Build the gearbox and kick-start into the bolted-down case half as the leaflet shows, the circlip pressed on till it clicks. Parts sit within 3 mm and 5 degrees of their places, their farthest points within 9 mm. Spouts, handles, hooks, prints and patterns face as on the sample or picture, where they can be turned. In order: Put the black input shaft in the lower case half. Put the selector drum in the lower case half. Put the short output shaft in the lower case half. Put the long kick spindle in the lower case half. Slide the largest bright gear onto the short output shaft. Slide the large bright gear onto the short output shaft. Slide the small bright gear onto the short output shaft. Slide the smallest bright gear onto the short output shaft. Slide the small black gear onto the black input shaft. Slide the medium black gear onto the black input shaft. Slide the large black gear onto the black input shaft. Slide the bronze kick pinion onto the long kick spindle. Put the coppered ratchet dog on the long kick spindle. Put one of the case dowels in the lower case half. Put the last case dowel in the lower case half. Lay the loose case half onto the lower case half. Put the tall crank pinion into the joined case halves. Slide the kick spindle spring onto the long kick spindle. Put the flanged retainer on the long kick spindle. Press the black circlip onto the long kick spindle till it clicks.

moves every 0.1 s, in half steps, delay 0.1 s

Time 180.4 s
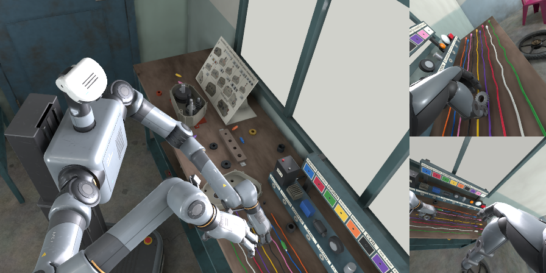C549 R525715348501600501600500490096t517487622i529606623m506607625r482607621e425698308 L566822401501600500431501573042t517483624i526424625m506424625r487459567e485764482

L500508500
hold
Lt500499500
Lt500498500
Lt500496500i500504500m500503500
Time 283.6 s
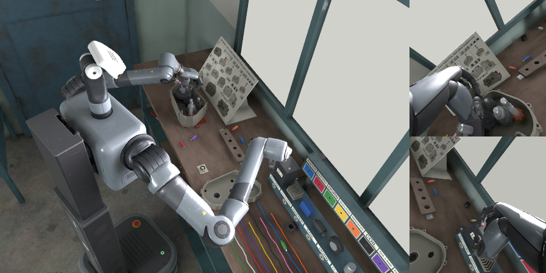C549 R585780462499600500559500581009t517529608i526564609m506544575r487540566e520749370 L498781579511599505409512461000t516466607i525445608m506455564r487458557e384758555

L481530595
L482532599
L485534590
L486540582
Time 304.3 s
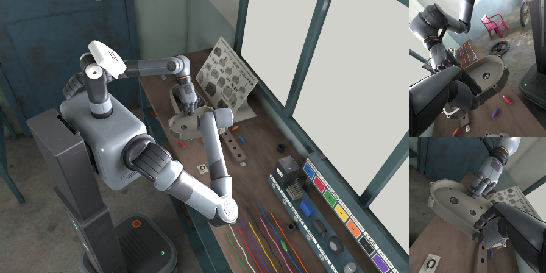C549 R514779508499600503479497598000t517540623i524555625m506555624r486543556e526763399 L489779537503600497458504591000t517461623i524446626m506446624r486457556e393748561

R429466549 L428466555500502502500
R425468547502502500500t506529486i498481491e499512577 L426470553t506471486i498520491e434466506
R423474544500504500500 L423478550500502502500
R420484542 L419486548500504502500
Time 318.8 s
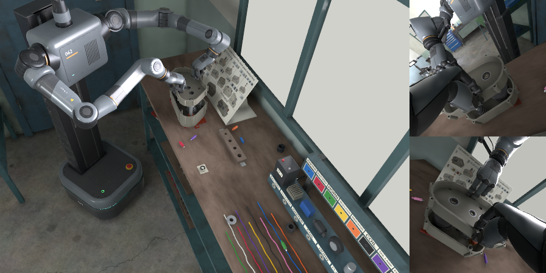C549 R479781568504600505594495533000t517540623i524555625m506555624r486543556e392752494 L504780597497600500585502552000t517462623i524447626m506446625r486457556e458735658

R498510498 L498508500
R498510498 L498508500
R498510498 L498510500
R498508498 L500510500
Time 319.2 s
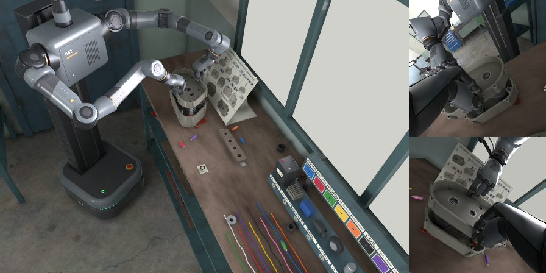C549 R479783568504600505594495533000t517540623i524555625m506555624r486543556e391753494 L504782597497600500585502552000t517462623i524447626m506446625r486457556e458736658

R498510498 L500508500
R500510498 L498508500
R498510498t504527488i498478489m500488494 L498510500
R498510498 L498510500
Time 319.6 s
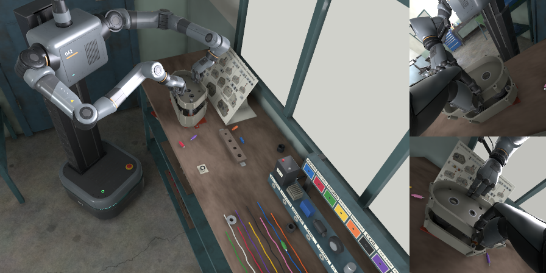C549 R479786568504600505594495533000t517540623i524555625m506555624r486543556e391754494 L504785597497600500585502552000t517462623i524447626m506446625r486457556e458737658

R498508498 L498508500
R498510498 L500508500
R498510498 L500508498
R498510498 L500508500
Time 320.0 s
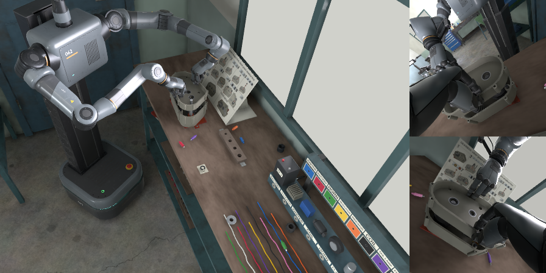C549 R479788568504600505594495533000t517539624i524554625m506555624r486543556e390755494 L504787597497600500585502552000t517462623i524447626m506446625r486457556e458738658

R498510498 L498508500
R498510498 L498510500
R498508498 L500510500
R498510498 L500510500
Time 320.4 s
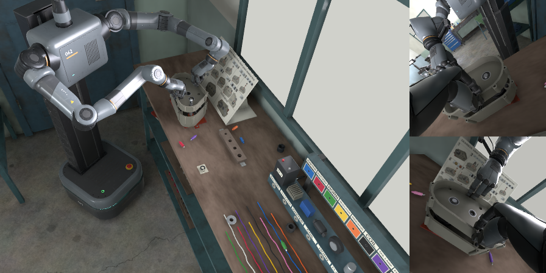C549 R479790568504600505594495533000t517539624i524554625m506555624r486543556e390756495 L505789597497600500585502552000t517462623i524447626m506446625r486457556e458739657

R500510498500500500500 L498508500
R498510498 L498508500
R498510498 L500508500
R498510498 L500510500
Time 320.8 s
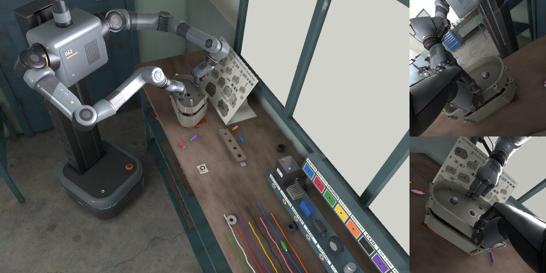C549 R479793568504600505594495533000t517539624i524554625m506555624r486543556e389757495 L504792597497600500585503552000t517462623i524447626m506446625r486457556e458740657

R498510500 L500510500
R498510498 L498508500
R498510498 L498508500
R498510498 L500508500
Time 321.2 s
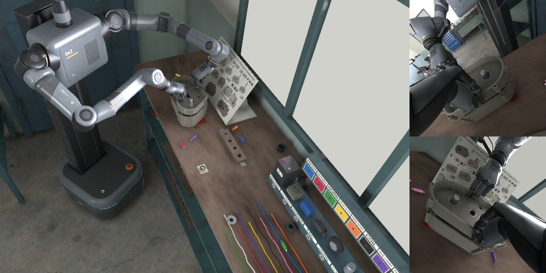C549 R479795568504600505594495533000t517539624i524554625m506555624r486543556e389758495 L504794597497600500585503552000t517462623i524447626m506446625r486457556e457741657

R498508498 L500508500t506472487m500511494
R498508498 L500508500
R498510498e500498498 L498510500
R498510498 L498508500
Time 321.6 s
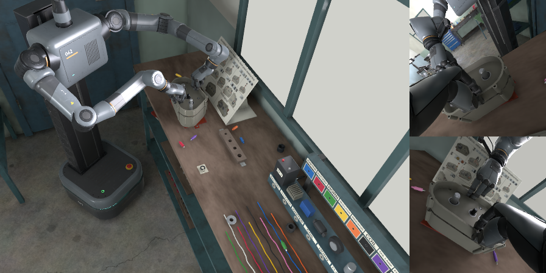C549 R479797568504600505594495533000t517539624i524554625m506555624r486543556e389758495 L505796597497600500586502552000t517462623i524447626m506446624r486457556e457742656

L500506500
L500502500
hold
R498500498
hold
R498502498 L500500500
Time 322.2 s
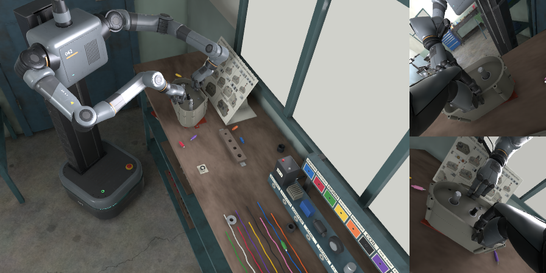C549 R479798568504600505594495533000t517539624i524554625m506555624r486543556e388758495 L505797597497600500586502552000t517462623i524447626m506446624r486457556e457743656

R498504498 L500504500
R498508498 L500508500
R498510500 L500510500
R500514500 L500514502
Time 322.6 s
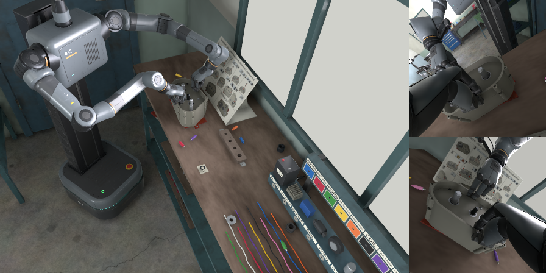C549 R479798568505600505594494533000t517539624i524554625m506555624r486543556e388759495 L505797597497600500586502552000t517462623i524447626m506446624r486457556e457743656

R500518498 L500518502
hold
hold
hold
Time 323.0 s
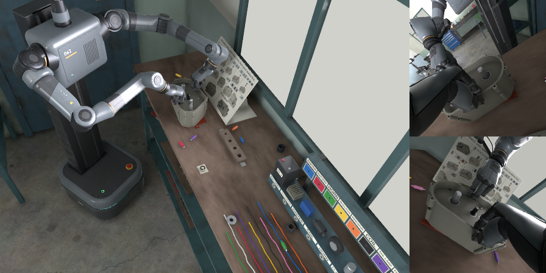C549 R479799568505600505594493533000t517539624i524554625m506555624r486543556e388759496 L504797597498600500586502552000t517462623i524447626m506446624r486457556e457743656

R500512498t502514495i499489495m500494497 L500512500t502485495i499511496m500505498
R500506498t500501500i500499500m500499500 L500506500t499500500i500501500m500501500
R500502498t500499500i500501500m500501500 L500502500t500501500i500499500m500499500
R500500498t500498500i500501500m500501500 L500500500t500501500i500497501m500498500
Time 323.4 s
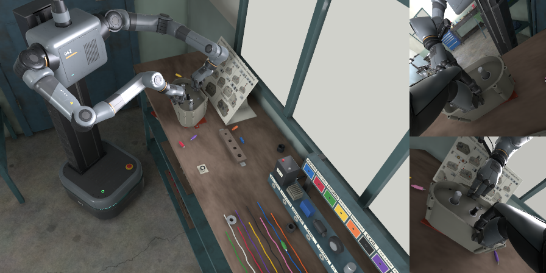C549 R479798568504600505594494533001t517538624i524556625m506556624r486543556e388759495 L504797597498600500586502552001t517463624i524446626m506446625r486457556e457743656

R500498498t500498499i500502499m500502499 L500498500t501502499i500498499m500498499
Rt500498500i500502500m500502500 L500496500t501502499i500496500m500498499
R498498500t500492500i501511500m500509500r500498504 Lt500508500i501489499m500492500r500502504
Rt500491500i501510499m500510500r500499505 Lt500509500i502484497m500491500r500503506
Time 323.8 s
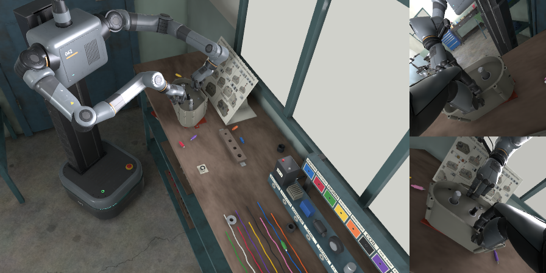C549 R479798568504600505594495533006t517536624i524558625m506558624r486543556e388758495 L505797597497600500585502552005t518465623i524445626m506443624r486457556e457743656

Ri501507499m500507500r500499505 Lt499506501i501486498m500492501r500502507
R500500500r500499506 Li501495498r500501506
Li500501500r500500505
Rr500499504 Li500503500
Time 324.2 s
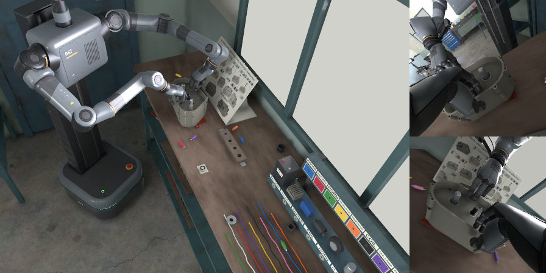C549 R479798568504600505594495533023t517528623i525567624m506566624r487541563e388758495 L505797597497600500585502552023t517473624i526431624m506434625r487460564e457742656

Rr500499503
hold
Ri500499500
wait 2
R499478490500502500500t500494500i501507500m500506500 L498480498500496500500
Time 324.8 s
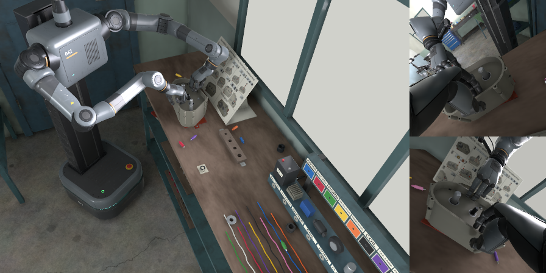C549 R479798568504600505594495533023t517527623i525566624m506566624r487540567e388758495 L505797597497600500585502552022t517473624i525434624m506434625r487460566e457742656

R495458476500506500500t500490500i501510500m500510500 L500460498500490500500
R490452451500514500500 L502456500500480498500
R487456427500522500500 L502464500500470498500e489476527
R483474409500526500500 L502474498498466500500e485476530
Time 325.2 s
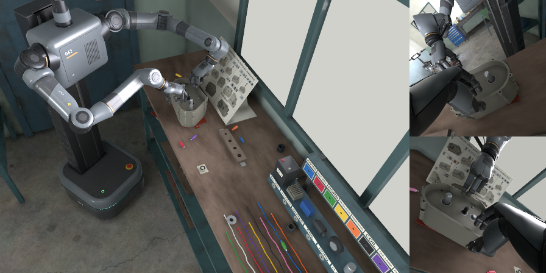C549 R477788558505600505597495523041t517518623i526575624m506576624r487540567e385757489 L505788597498600500577501564022t517473624i525434624m506434625r487460566e456738661

R480496402500528502500 L504486500498464500500
R478506398498530502500e450504456 L506492499500464500500
R476508400498530502500e449502458 L504496500500464500500
R474508400498530500500e447504464 L504498500500462500500
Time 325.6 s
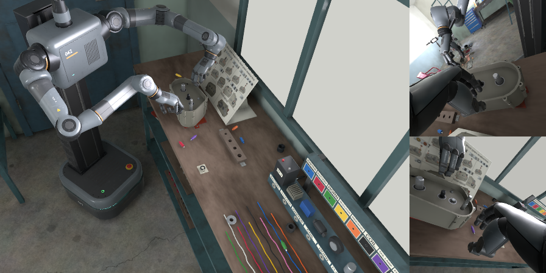C549 R472788535505600503600495501042t517517623i526576624m506576624r487540567e374758479 L506786596498600499556502583022t517473624i525434624m506434625r487460566e452735666

R472508401498530500500e446504466 L504496500500462498500
R470506401500530502500 L504496500500464498500
R468508401500530502500 L504498498500464500500
R464508404498530502500 L504498498500464500500
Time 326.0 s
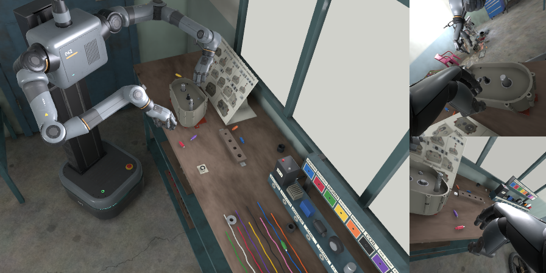C549 R466790513505600502597496478042t517517623i526576624m506576624r487540567e362759472 L507786596499600499530502595022t517473624i525434624m506434625r487460566e448731672

R462508404498530500500 L504498500500462500500
R460508406500530500500e443492477 L504496500500462498500
R456508405500530502500 L504496500500464498500
R454506407498530502500 L504498500500464500500
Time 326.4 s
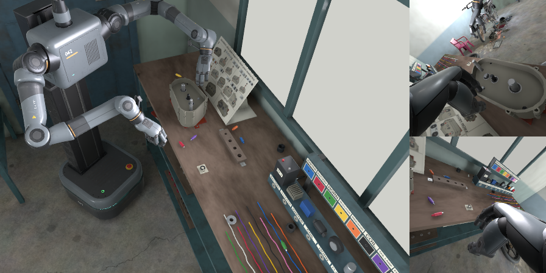C549 R457792492505600501590496456042t517517623i526576624m506576624r487540567e349758467 L508785596500600498502502600022t517473624i525434624m506434625r487460566e444724676

R453508409498530502500e473498495 L504498500500464500500e485456512
R451508409498530500500e444488489 L504498500500462498500
R445508412500528500500e438482489 L504498500500462500500
R441508414500528500500e442482491 L504496500500464500500
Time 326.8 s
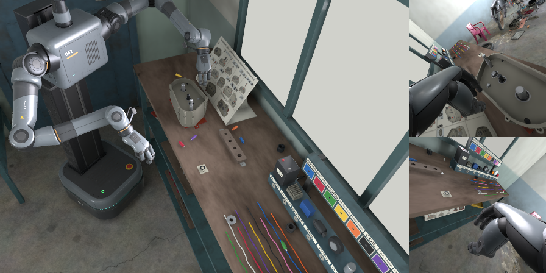C549 R446793472504600500577496437042t517517623i526576624m506576624r487540567e336755465 L509785596500600498473502596022t517473624i525434624m506434625r487460566e441713678

R437510415500530502500 L504498500500464500500e493446495
R438506419500530502500 L504498498500464500500e492468499
R436506423498530500500 L504498498500464500500e490486503
R431508426498530500500 L504498498500462500500
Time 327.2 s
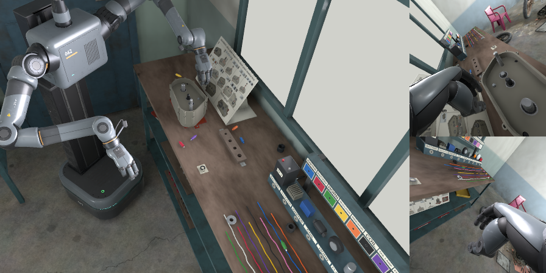C549 R431795453504600499561497421042t517517623i526576624m506576624r487540567e323751464 L510784595501600499448501585022t517473624i525434624m506434625r487460566e439706678

R427508428500530502500 L504496498500464500500
R423508429500530502500 L504496500500472500500
R423508433498530502500 L504498500500480500500
R418508437498530502500e448466506 L502500502500488500500
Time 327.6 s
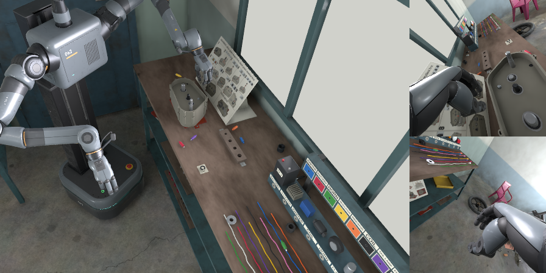C549 R414797437503600498541497409042t517517623i526576624m506576624r487540567e311747465 L511783595501600499431501572022t517473624i525434624m506434625r487460566e439705678

R416506442500530502500e448460506
R413506444500530502500
R411508448500530500500
R409508451500530500500
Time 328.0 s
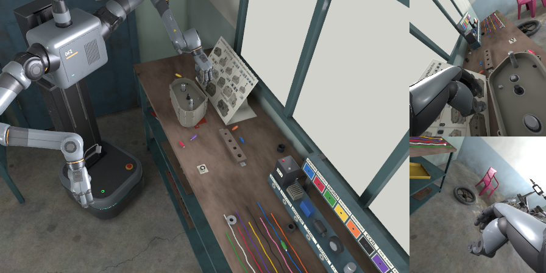C549 R395798425502600498519498402042t517517623i526576624m506576624r487540567e300738467 L511783595501600499429501571022t517473624i525434624m506434625r487460566e439706678

R408508455500530502500
R406506459500530502500e463454514
R405506463500528502500
R403508467500528502500 L500500500
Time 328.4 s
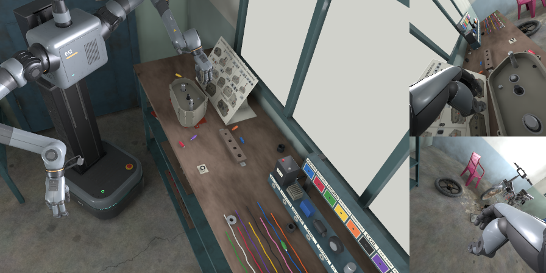C549 R374800415501600498496498400042t517517623i526576624m506576624r487540567e291728471 L511783595501600499429501571022t517473624i525434624m506434625r487460566e439706678

R400508470500530502500
R398506474500530502500
R401506478500530502500
R399508480500530502500
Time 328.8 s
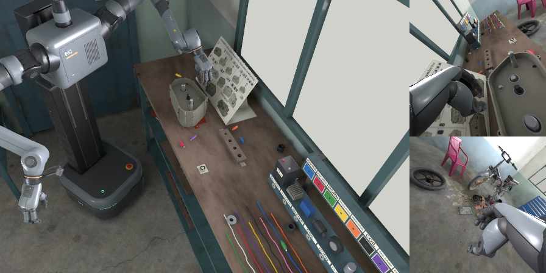C549 R352801409501600499473499404042t517517623i526576624m506576624r487540567e282725478 L511783595501600499429501571022t517473624i525434624m506434625r487460566e439706678

R397508482498530502500e464506537
R396508486498530502500e468508536
R398508490500530500500e470510536 Le500500500
R398508492500530500500e472508536
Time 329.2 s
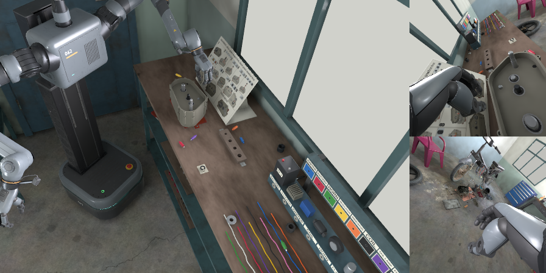C549 R329803406500600498452499412042t517517623i526576624m506576624r487540567e274727486 L511783595501600499429501571022t517473624i525434624m506434625r487460566e439705678

R397506494500530502500e474514537
R397506496500530502500e477536543
R397508498500530502500e479540545
R395508501500530500500e483542544
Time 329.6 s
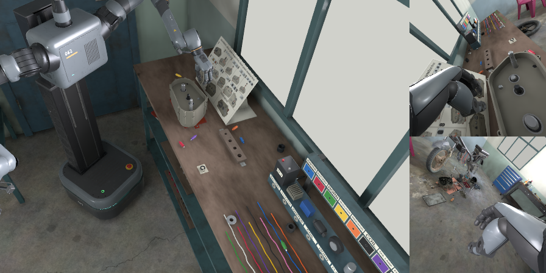C549 R305805405499600499433499426042t517517623i526576624m506576624r487540567e269733496 L511783595501600499429501571022t517473624i525434624m506434625r487460566e439705678

R396506505500530500500e487532540
R398506506500530502500e492534535
R396506509500530502500e496536533
R398508510500530500500
